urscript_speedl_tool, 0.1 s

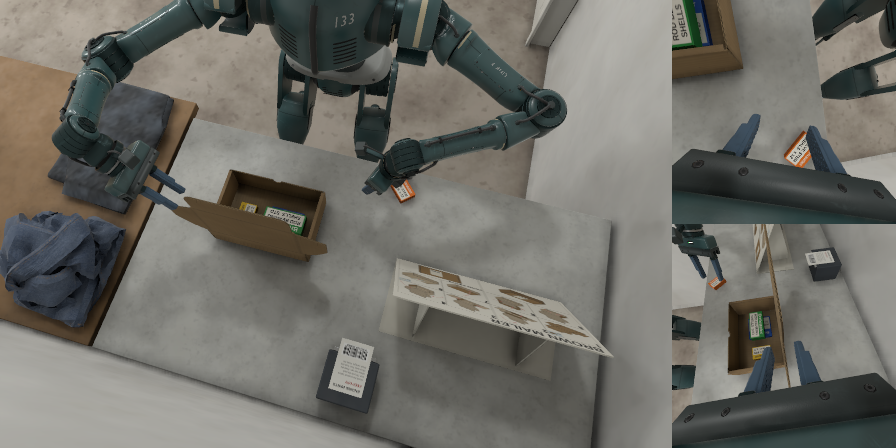R -352 867 365, 62 74 -26, -25 -13 -96, 29. L 79 1046 484, -25 95 19, 60 -1 80, 65. Base. Camera 1951, -2 94 33, 100 2 0

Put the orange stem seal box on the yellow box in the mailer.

speedl(in_tool([0.000, 0.000, 0.000, 0.00, 0.00, 0.00]), a=5) # right
rq_move(188) # right
speedl(in_tool([-0.117, 0.159, 0.018, -0.33, 0.00, 1.03]), a=5) # left
rq_move(105) # left
set_base([0.000, 0.000, 0.00])
